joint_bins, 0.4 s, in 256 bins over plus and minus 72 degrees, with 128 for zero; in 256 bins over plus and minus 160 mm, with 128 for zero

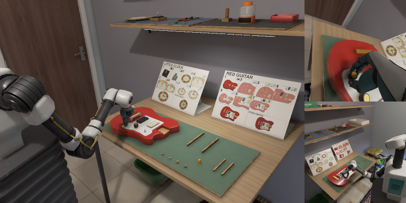R joints 24 4 98 23 -86 -26, 552 -174 860, 1 1 -100, 85 53 1, 15, tips 15 29 124, 24 60 126, 6 59 125, -10 43 56, -22 42 51. Torso joints 348. Base. Camera -417 -850 1504, 81 42 -41, 42 -90 -8

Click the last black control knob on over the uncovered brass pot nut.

128 128 129 128 127 128 1 128 129 128 128 128 128 128 128 128 128 128 128 128 128 128 128 128 128 128
